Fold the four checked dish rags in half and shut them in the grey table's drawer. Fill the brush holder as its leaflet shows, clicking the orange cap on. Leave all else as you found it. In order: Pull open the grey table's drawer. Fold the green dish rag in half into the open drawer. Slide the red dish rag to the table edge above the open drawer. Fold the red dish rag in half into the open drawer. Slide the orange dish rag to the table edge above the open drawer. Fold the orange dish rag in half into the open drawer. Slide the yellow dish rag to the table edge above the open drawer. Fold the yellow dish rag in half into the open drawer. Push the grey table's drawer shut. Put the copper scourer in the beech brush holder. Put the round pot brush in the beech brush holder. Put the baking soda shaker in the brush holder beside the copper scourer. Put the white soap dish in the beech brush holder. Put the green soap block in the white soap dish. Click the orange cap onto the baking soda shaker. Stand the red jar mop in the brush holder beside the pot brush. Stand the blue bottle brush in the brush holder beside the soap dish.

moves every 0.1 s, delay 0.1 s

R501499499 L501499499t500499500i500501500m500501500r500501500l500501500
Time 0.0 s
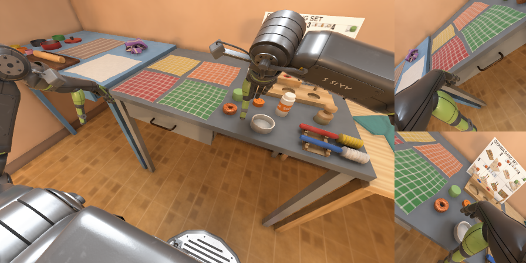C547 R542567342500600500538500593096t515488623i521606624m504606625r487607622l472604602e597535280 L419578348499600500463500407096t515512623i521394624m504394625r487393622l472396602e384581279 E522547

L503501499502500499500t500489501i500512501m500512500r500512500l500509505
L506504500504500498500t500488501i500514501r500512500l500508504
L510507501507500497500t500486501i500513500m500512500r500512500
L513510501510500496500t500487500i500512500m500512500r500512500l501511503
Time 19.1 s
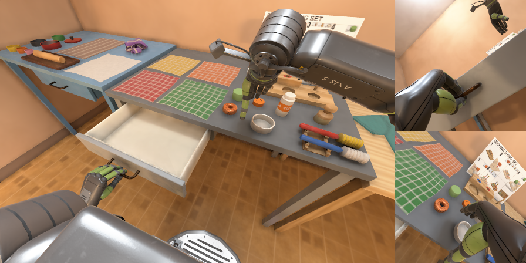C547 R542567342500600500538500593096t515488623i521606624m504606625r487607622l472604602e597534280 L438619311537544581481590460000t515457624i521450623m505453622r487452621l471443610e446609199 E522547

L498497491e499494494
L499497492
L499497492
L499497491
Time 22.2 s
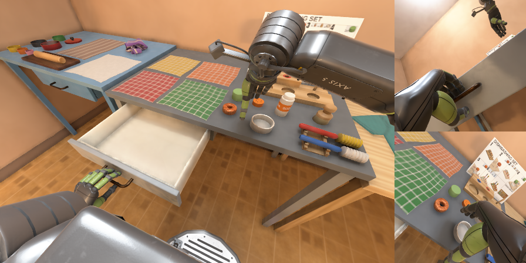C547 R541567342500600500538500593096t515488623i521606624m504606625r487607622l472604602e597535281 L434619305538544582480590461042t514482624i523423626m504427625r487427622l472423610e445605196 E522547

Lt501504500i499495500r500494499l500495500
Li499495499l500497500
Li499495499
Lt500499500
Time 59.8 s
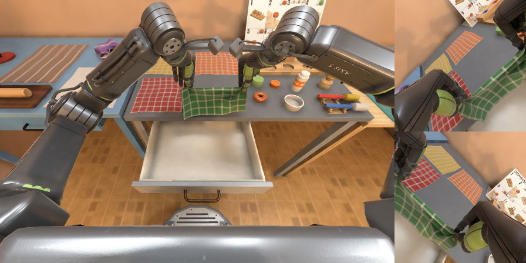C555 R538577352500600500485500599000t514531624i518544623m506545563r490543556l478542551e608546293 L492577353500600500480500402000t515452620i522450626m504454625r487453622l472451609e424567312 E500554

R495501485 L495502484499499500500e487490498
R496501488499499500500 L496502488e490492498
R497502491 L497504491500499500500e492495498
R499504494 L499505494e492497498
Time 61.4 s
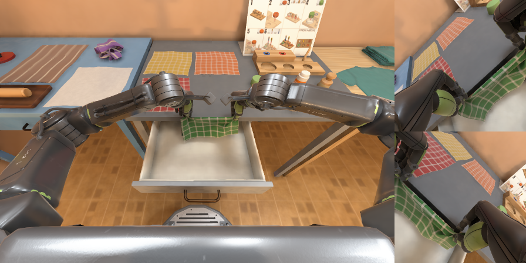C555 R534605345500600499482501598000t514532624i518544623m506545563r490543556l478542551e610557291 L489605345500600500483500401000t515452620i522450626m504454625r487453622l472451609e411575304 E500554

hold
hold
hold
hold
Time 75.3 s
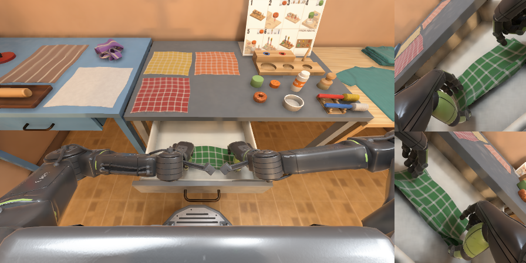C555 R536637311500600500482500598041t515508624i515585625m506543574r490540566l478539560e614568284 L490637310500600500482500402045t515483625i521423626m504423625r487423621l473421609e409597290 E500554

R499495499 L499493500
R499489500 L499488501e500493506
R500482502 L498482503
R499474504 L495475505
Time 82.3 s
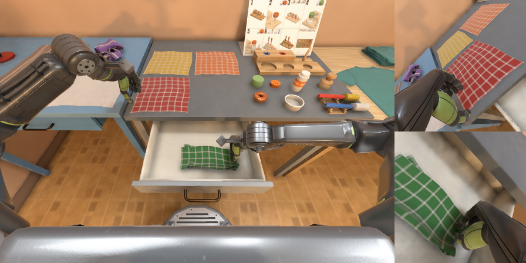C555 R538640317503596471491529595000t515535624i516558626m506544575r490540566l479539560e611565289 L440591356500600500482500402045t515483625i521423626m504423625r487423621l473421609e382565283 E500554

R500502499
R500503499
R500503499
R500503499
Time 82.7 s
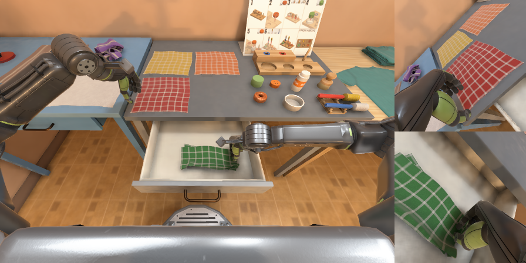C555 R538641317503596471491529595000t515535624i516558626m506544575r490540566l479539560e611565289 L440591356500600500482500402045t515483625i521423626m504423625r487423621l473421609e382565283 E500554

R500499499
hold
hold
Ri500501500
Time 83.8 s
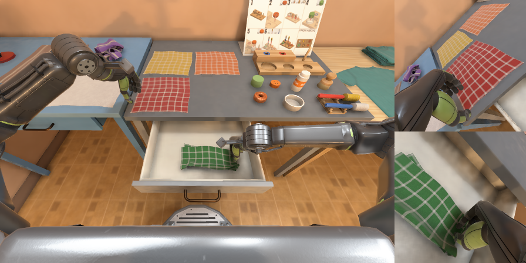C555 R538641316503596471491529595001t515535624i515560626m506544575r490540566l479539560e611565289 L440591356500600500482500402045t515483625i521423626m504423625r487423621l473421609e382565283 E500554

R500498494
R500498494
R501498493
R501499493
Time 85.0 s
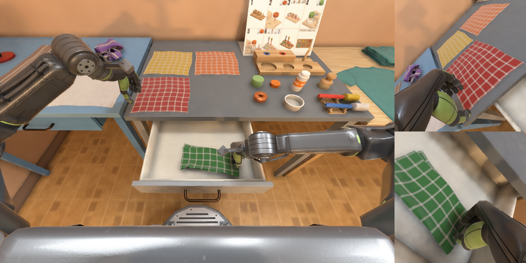C555 R538640309503596471490529595000t515535624i516558625m506544575r490540566l479539560e613566287 L440591356500600500482500402045t515483625i521423626m504423625r487423621l473421609e382565283 E500554

R500499494
R500499493
R501499493
R501499494
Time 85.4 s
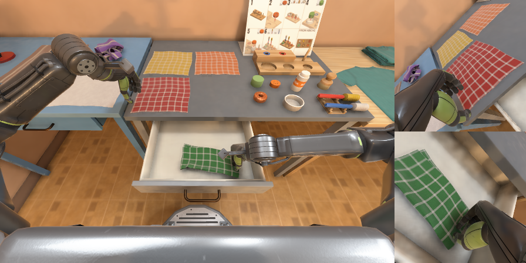C555 R538640306503596471490529595000t515535624i516558625m506544575r490540566l479539560e613566286 L440591356500600500482500402045t515483625i521423626m504423625r487423621l473421609e382565283 E500554

R500499494
R500499493
R500499493
R500499494
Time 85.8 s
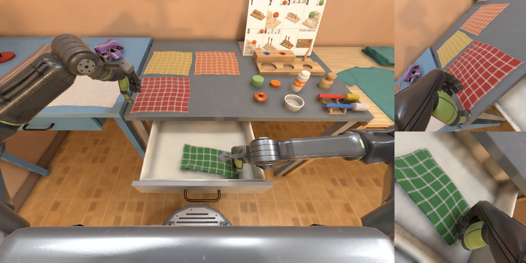C555 R538640304503596471490529595000t515535624i516558625m506544575r490540566l479539560e613567286 L440591356500600500482500402045t515483625i521423626m504423625r487423621l473421609e382565283 E500554

R500499496
hold
R500499499
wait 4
R499499499
hold
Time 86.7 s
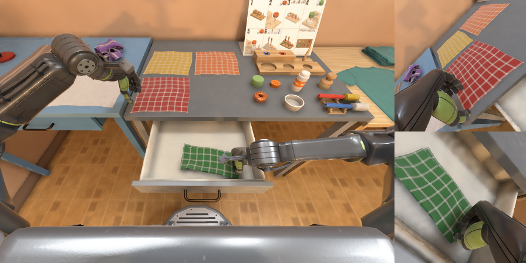C555 R538640303503596471490529595000t515535624i516558625m506544575r490540566l479539560e614567285 L440591356500600500482500402045t515483625i521423626m504423625r487423621l473421609e382565283 E500554

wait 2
Lt500501500i500498500
Lt500507501i499491501m500509497r501506498l500501500
Lt500517501i497481501m501525480r501522488l502516497
Lt500524499i495478499m502531460r502533468l506536482
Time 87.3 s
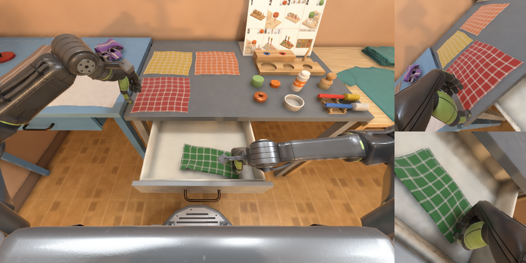C555 R538640302503596471490529595000t515535624i516558625m506544575r490540566l479539560e613567286 L440591356500600500482500402048t515485625i520420626m504426624r487424621l473421609e382565283 E500554

Lt500521498i496482497m502519461r502527455l506537461
Lm501507476r501513464l502521459
Lm500501489r501503482l500503474
Lm500501494l500499489
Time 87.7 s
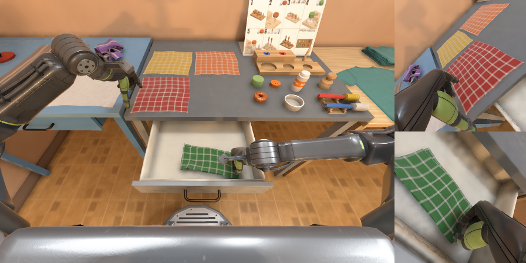C555 R538640302503596471490529595000t515535624i516558625m506544575r490540566l479539560e613567286 L440591356500600500482500402070t515511623i516396624m506456581r490460575l478463572e382565283 E500554

Lr500500498
R501494500t500487500i499513500 Lt500484501i499511501r500500496l501500497
R501485500
R500475500501500501500 Lt500487500i500514500
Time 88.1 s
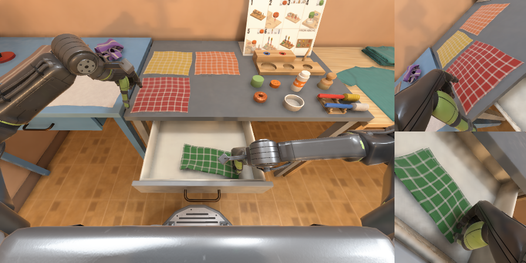C555 R538639303503596471490529595005t515533624i515561625m506544575r490540566l479539560e614567286 L440591356500600500482500402065t515508624i515398625m506457575r490460568l478461561e382565283 E500554

R500467501502501501500 Lt500489500i500513500
R500464504503501500500 Lt500486500i500513500
R499466506504500500500 Lt500486500i500513500
R495469510504499501500 L500499500t500489500i500512500
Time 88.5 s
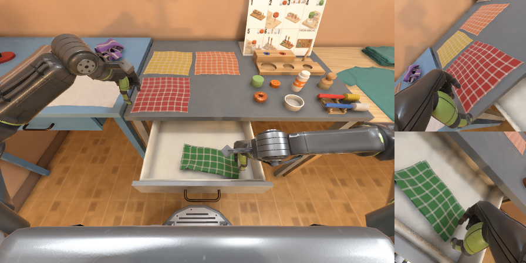C555 R538627304502596474491527596020t515523624i515571625m506544575r490540566l479539560e615561285 L440591356500600500482500402037t515489624i515417625m506457575r490460566l479461560e382565283 E500554

R489472516503499501500e493484511 L499499500t501492499i501510499m500500498r500499499l500500499
R483474524503498500500e485483519 L499499501t501500500i500503500m500500499r500499500l501500500
R477477530504498500500 L498500502t500498500i500504500l500500501
R473479533504499501500 L498501503t501482496i502519496m500500499r500500498l500500499
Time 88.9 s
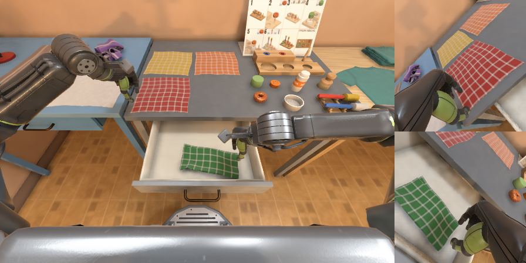C555 R534615311502598479489521597020t515523624i515571625m506544575r490540566l479539560e612554290 L440591357500600500483500402020t516478624i516429625m506457573r490460566l479461559e381565283 E500554

R470481536504499501500 L497500504t499500500i500501500m500500501r500501500l499500500
R471485537504499500500 L497500504t499505501i499494501l500500501
R472488537504498500500 L498500504t499509502r500500501l500500501
R473491536504498501500 L498500505
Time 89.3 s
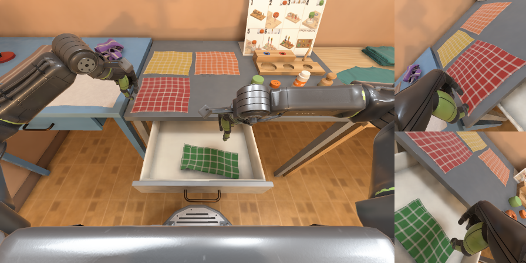C555 R522607327502599484487516598020t515523624i515571625m506544575r490540566l479539560e601550300 L439592358500600500482500402015t515475624i516433625m506457574r490460566l478461559e382565283 E500554

R475493534504499501500 L497501506
R477495535503500501500 L497501508500500500500
R477496536503499501500 L496502511
R477497537503499501500 L496503514499500500500
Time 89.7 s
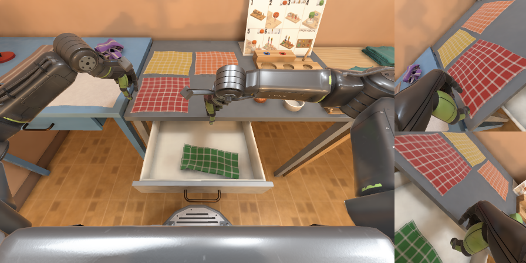C555 R509602343502599488484512598020t515523624i515571625m506544575r490540566l479539560e588548308 L436591362500600499483499401020t515478625i515429625m506457574r490460566l478461560e382564284 E500554

R478497538503499501500 L496504516
R478497539503500501500 L495505518
R478497539503500501500 L495506519
R478498538503499501500 L496508520500500500500
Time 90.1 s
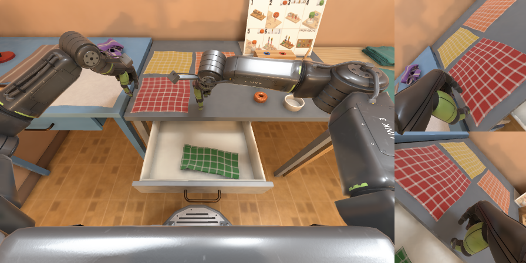C555 R499601360501600491483509598020t515523624i515571625m506544575r490540566l479539560e575548313 L434593369500600498483498401020t515478625i515429625m506457574r490460566l478461560e385565287 E500554

R479498536503499501500 L497509521
R481498534503499501500 L497509522500500500500
R482499533503499501500 L497510522
R483503529 L500513521
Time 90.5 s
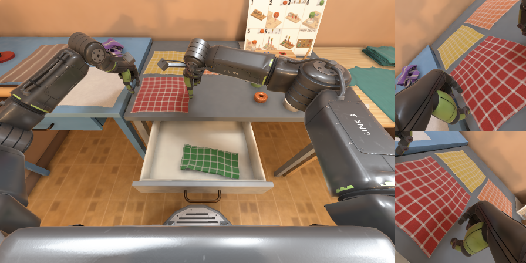C555 R489600376500600494482506598020t515523624i515571625m506544575r490540566l479539560e561549315 L432597378500600497483497402020t515478625i515429625m506457574r490460566l478461560e390566291 E500554

R486510524502500500500 L505517519
R490515519 L508518517
R493518514 L508516514
R496514508 L507511509
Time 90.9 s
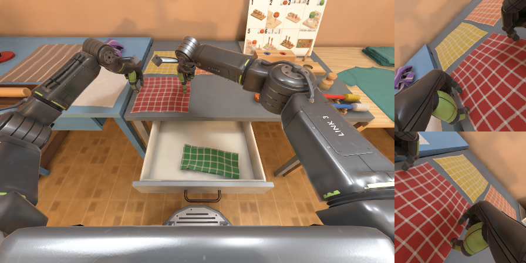C555 R483604388500600495481504598020t515523624i515571625m506544575r490540566l479539560e547552315 L433605387500600497483497402020t515478625i515429625m506457574r490460566l478461560e396568296 E500554

R499506502 L504505503
L502500499500500500500
L500498498
R502499499
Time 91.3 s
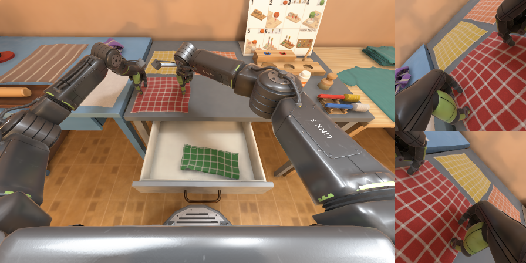C555 R481608390500600496481504598020t515523624i515571625m506544575r490540566l479539560e542554315 L434608389500600497483497402020t515478625i515429625m506457574r490460566l478461560e399569298 E500554

hold
hold
R502499499 L502498499
hold
R502498499
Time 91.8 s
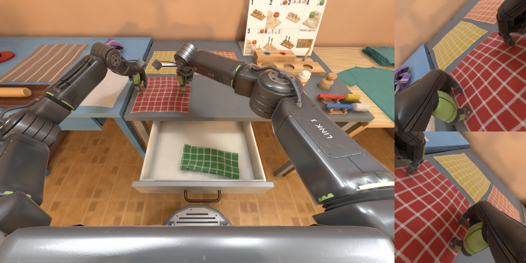C555 R482608390500600496481504598020t515523624i515571625m506544575r490540566l479539560e542554315 L434608390500600497483497402020t515478625i515429625m506457574r490460566l478461560e399569298 E500554

L501498499
hold
R501499498
R501500498 L501500499
R501502498 L501502499
R501503499 L501503499
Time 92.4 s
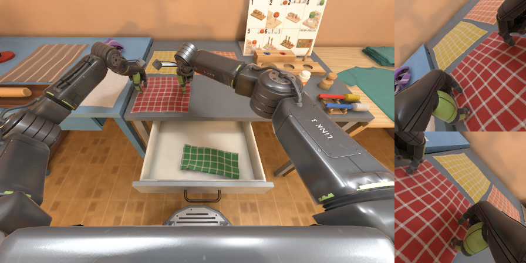C555 R482608390500600496481504598020t515523624i515571625m506544575r490540566l479539560e543554315 L434608390500600497483497402020t515478625i515429625m506457574r490460566l478461560e399569298 E500554

R501503499 L501503499
R501503498 L501502498
R501502498 L500502498
R502502499 L500502499
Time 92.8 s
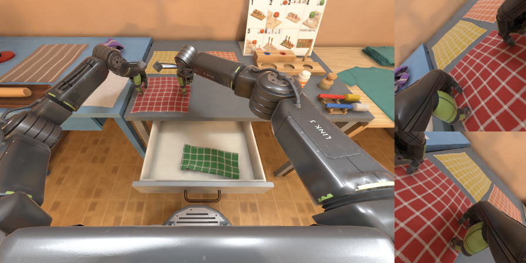C555 R482610390500600496481504598020t515523624i515571625m506544575r490540566l479539560e542555315 L435610390500600497483497402020t515478625i515429625m506457574r490460566l478461560e399570298 E500554

R502503499 L501503499
R501504498 L502503499
L501503499
Ri500501501 L501503499
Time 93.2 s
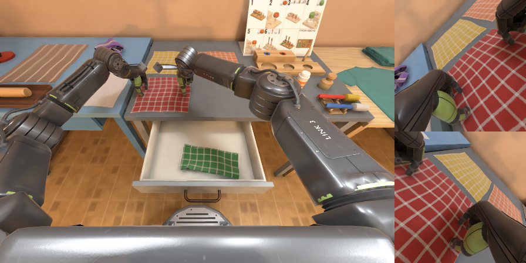C555 R482611391500600497481503598020t515523624i515570625m506544575r490540566l479539560e542555315 L434612390500600497483497402020t515478625i515429625m506457574r490460566l478461560e399571298 E500554

L501504499
Ri500502501
Li500498501
hold
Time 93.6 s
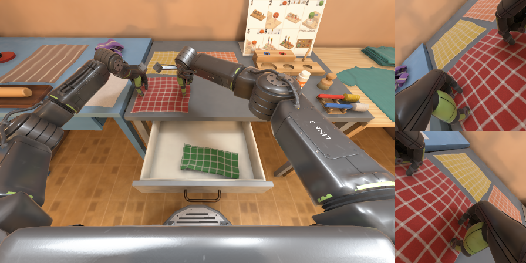C555 R483612390500600497482503598020t515522624i515571625m506544575r490540566l479539560e543557314 L436613390501600498482498402019t515478625i515430625m506457574r490460566l478461560e400573298 E500554

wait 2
Li500497500
hold
R501505498499500500500
Ri500503500 Li499496501
hold
R501504499499500500500t500505500i500496500 Lt500494500i499502501
R501504498501500500500i500497500 L500504499500500501500i500504501
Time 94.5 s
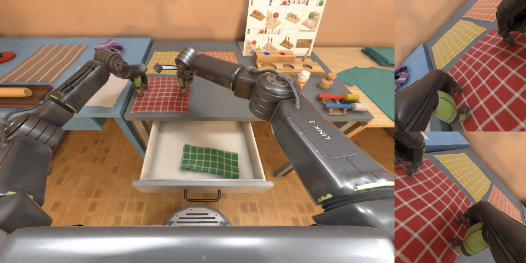C555 R483613390499600498482502598020t515523624i515571625m506544575r490540566l479539560e543557314 L436614390501600498482498402019t515478625i515430625m506457574r490460566l478461560e400573298 E500554

R501504497503500500500t500505500i500496500 Lt500494500i500505500
R502504497t500505500i500496500 L500504497t500495500i500507500
R502504498501500500500i500496500 L500504497499500500500t500495500i501507500
Rt500504500i500496500 Lt500495500i501509500
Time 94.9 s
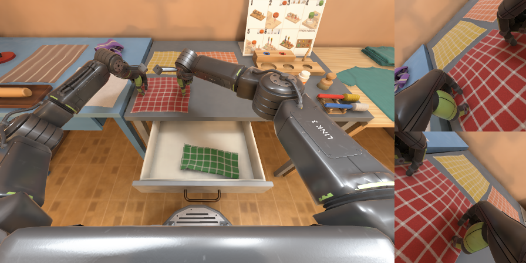C555 R483612390499600501482499598013t515527625i515567625m506544574r490540566l479539560e545557315 L436613390500600499482500402010t515470625i514432626m506457574r490460566l478461560e400573298 E500554

Rt500505500i500495500 L500505498t500495500i501504499
R502503500t500506500i500495500 Lt500495499
Rt500501499i500495500 Lt500495499
Ri500495500 Lt500496500
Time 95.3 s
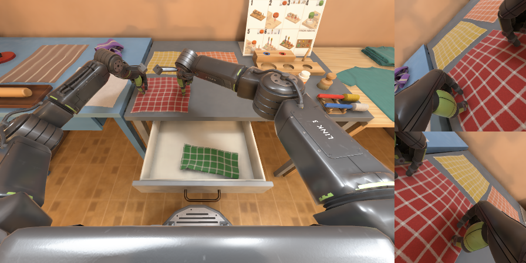C555 R483612390499600501482499598009t515528625i515561625m506544574r490540566l479539560e546557315 L436613390501600500482500402004t515464624i515433626m506457574r490460566l478461560e400573298 E500554

Rt500501499i500495500
Rt500501500i501495500 Lt500497500
Ri501494500 Lt500496500
Ri501493499 Lt500496500
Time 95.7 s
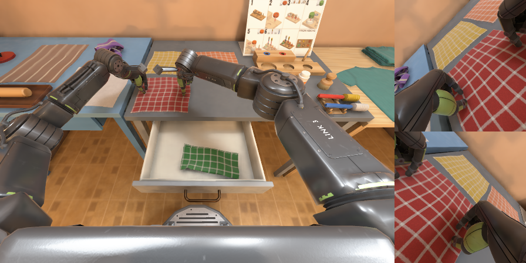C555 R483612390499600501482499598009t515527625i516557626m506544574r490540566l479539560e546557314 L436613390501600500482500402000t515460624i515433626m506457574r490460566l478461560e400573298 E500554

Ri501492498 Lt500495500
Ri501492498 Lt500496500
R501504499 Lt500497500
Rt500501500 Lt500494497i501512497
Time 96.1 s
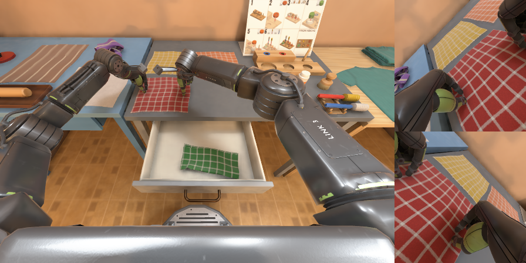C555 R483612390499600501482499598004t515527625i517549625m506544574r490540566l479539560e546557314 L436613390501600500482500402000t515455625i515433626m506457574r490460566l478461560e400573298 E500554

Rt502520495i503486494m500500498r500500499l500500499 Lt503478489i505529490m500500497r500500498l501500498
Rt504536486i506471483m500500497r500500497l501500497 Lt505466478i508542478r500500497l501500497
Rt507548475i509464472m500500497 Lt505467476i505540475m500500497r500500497
Rt507544476m500500497r500500497l501501497 Lt506469478i502537476m500500497r500500497l501500497
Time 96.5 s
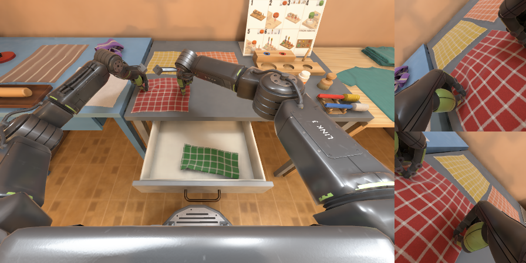C555 R483613390499600501482499598000t514533624i519539621m506544572r490540564l479539558e546557315 L436614390501600499482500402000t513445620i520443624m506457572r490460564l479461558e400573298 E500554

Rt508544476m500500497r500500497l501500497 Lm500500497r500500497
Rt511539478i507472476m500500497r500500497l500500498 Lt510474482i504520487m500500497r500500497l501499498
Rt509519490i503487488m500500497r500500497l500500498 Lr500500497l500500498
Rt509517490m500500497r500501497l500500498 Lm501500497l500500498
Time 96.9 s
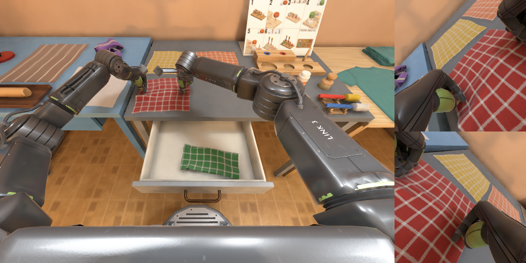C555 R482612390499600501481499598000t510556614i522524612m506545569r490540561l479539555e545556315 L434613390500600498483498402000t510442618i519456619m506454569r490460560l479460555e399572297 E500554

Ri503488489m500500497l500501498 Li504521486m501500497r500499497l500500498
R501497499t508516491m500500497r500501498l500501498 L501497498l500499498
R501496499t507514492m500500497r500501498 L501495498501500500500m500500497
R502494499501500499500t507513493m500500497l500501499 L501492499502500500500r499499499l500499499
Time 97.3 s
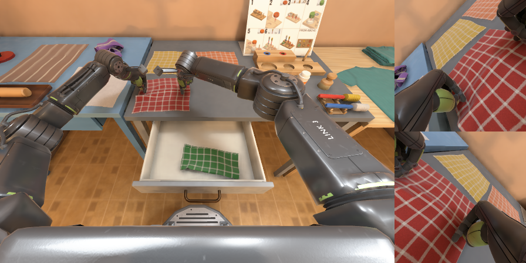C555 R482612390499600501481499598000t512560613i522524611m506547569r490541558l478540552e545556315 L434613389500600498483498402000t509442618i519456619m506452568r491459557l479460552e399572297 E500554

R502493499r499501499l500501499 L501491499502500500500t511474482i504521485l500499499
R502493499r499501499 L501490499502499501500r499499499
R501495499501500500500t506507496i501495496m500500497r500501498l500501499 L500492499t506511507i497489507m500505507r500501509l500502508
Rt504500500i500501501r500501498l500501498 L501496499501500500500t506515507i497488507
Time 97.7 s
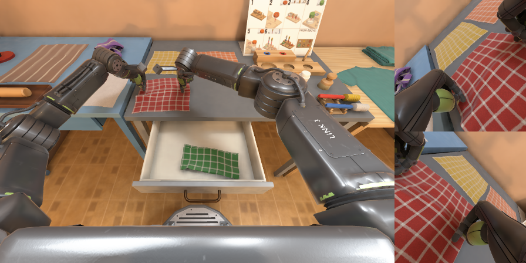C555 R482609390500600502481498598000t512561613i522524611m506548568r490542556l478542551e545554315 L434609389500600501484501401000t509442618i519456619m506452568r490459557l478459551e398571297 E500554

Rt503493504i499508506m500500497r500501498 Li498492505
Rt502487506i498514509m500500497r500501498l500501498 Li499498502
Rt500484506i498518510 Li499498502r500500501
Rt499482506i498522511m500499500r500500501l500499501 Lt506512503i499492503
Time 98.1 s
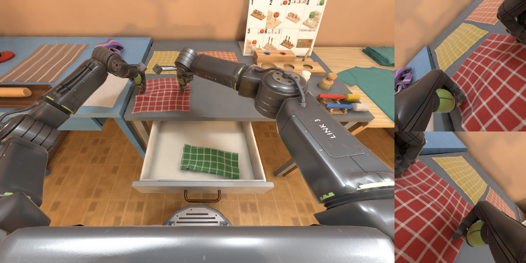C555 R482609390501600503481497598000t510554616i520530616m506549564r490543553l478543548e545554315 L434609390500600502483502401000t508450622i518452624m506456574r490460566l478461559e397571296 E500554

Rt498475506i499530510m500497505r500498506l501499504 Lt506524504i498479504
Rt503468505i499535506m500496509r500497510l501497509 Lt505530502i499471502
Rt505473503i498531501m500498507r500498510l501498506 Lt504528501i499474500
Ri498520498m500499504
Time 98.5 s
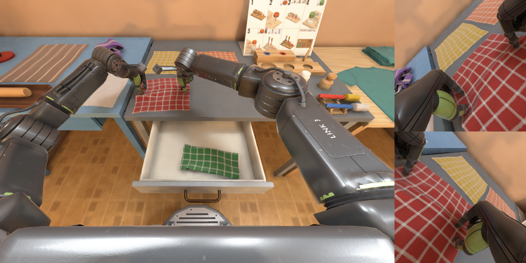C555 R482609390501600503481497598018t510523624i518566628m506545571r490540561l478540555e545554315 L434609390500600502483502401017t513475625i516431628m506456574r490460566l478461559e397571296 E500554

Rt503495500i498510498m500499503r500500502l500500502 Lt501507500
Rr500500501 Li499498499
Ri499500500m500499501 Lt501500500i499500499
Rl500500501 Lt501500500
Rt501501501i499499500
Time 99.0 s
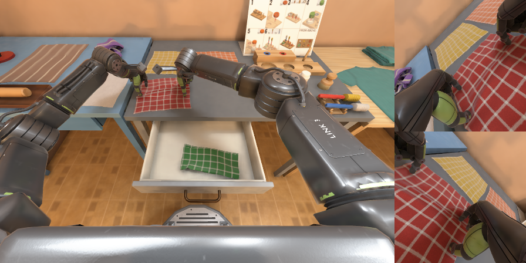C555 R482609390501600503481497598034t514513624i516580626m506544574r490540566l478540558e545554315 L434609390500600502483502401032t514486624i515421626m506456574r490460566l478461559e397571296 E500554

hold
Rl501500501
hold
Rl500499501
Rl500499501
hold
hold
R501498498
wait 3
R501498501500499500500t500496500i500503500 L502498497500499500500t501503500i500497500
R501497504501497500500 L503498496501497500500
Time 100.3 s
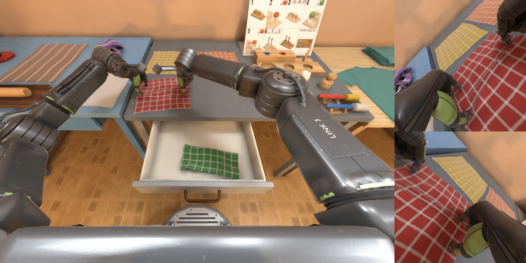C555 R482609390501600503481497598032t515514625i515579626m506544574r490540566l479539560e546554315 L434609390500600502483502401033t515486624i515421625m506456574r490460566l478461559e397571296 E500554

R501497505501497501500 L503498495501497500500t500503500
R502498504500497501500 L503498495500497500500i500499500
R501497504500497501500 L504499495500497500500
R501497504501497501500 L504499495501497500500
